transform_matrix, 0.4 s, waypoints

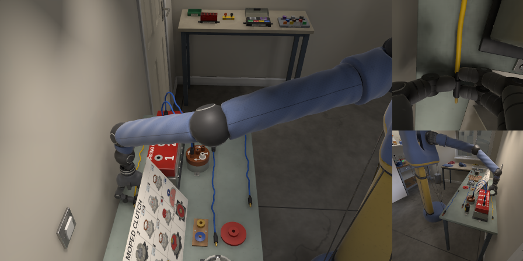R 529 -962 14, 4 7 -100, -64 76 2, 2, tips 0 -14 156, 15 9 159, -15 12 160. Base. Camera 1078 -227 1193, -60 -44 -66, -59 81 -1
matrix: -0.764 -0.644 0.041 0.529 -0.641 0.765 0.066 -0.962 -0.074 0.024 -0.997 0.014; gripper: 0.002; thumb: 0.000 -0.014 0.156; index: 0.015 0.009 0.159; middle: -0.015 0.012 0.160
base: 0.000 0.000 0.000

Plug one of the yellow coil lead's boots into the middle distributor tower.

matrix: -0.658 -0.744 0.113 0.518 -0.719 0.666 0.197 -0.957 -0.222 0.048 -0.974 0.087; gripper: 0.000; thumb: 0.000 0.006 0.144; index: 0.015 -0.009 0.148; middle: -0.015 -0.007 0.148
base: 0.000 -0.001 0.000
